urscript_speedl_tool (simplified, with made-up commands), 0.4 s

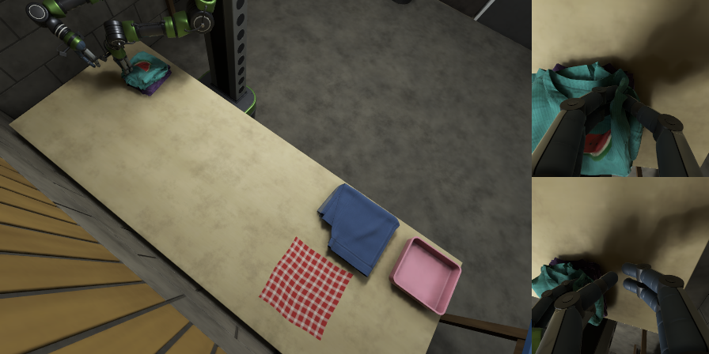R -719 1010 924, 28 96 -6, -84 28 47, 5, tips 0 -12 145, 12 10 146, -12 10 146. L -597 1045 925, 0 99 -10, -81 6 58, 0, tips 0 8 144, 12 -8 147, -12 -9 146. Base. Camera 1113, 8 93 35, 100 -8 0

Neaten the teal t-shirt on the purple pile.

right: speedl(in_tool([0.000, 0.000, 0.000, 0.00, 0.00, 0.00]), a=5)
right: rq_move(244)
right: set_thumb([0.000, 0.000, 0.000])
right: set_index([0.000, 0.000, 0.000])
right: set_middle([0.000, 0.000, 0.000])
left: speedl(in_tool([0.000, 0.001, 0.001, 0.00, 0.00, 0.00]), a=5)
left: rq_move(175)
left: set_thumb([0.000, 0.040, 0.004])
left: set_index([0.000, -0.040, 0.003])
left: set_middle([0.000, -0.046, 0.003])
set_base([0.000, 0.000, 0.000])
